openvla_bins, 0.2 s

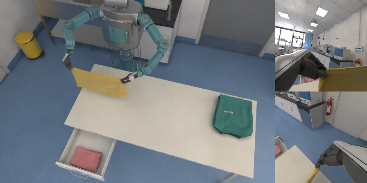R -559 -199 1940, 39 83 40, -90 25 37, 0, tips 1 59 118, 19 31 117, 11 59 128. L -124 -92 1867, -85 25 46, 28 -52 81, 0, tips 13 -39 125, 22 -49 125, 3 -50 126. Base. Camera 2678, -3 -52 -85

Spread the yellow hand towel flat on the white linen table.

126 135 127 128 128 128 0 128 128 128 128 128 128 128 128 128 126 135 128 128 128 128 0 128 128 128 128 128 128 128 128 128 128 128 128
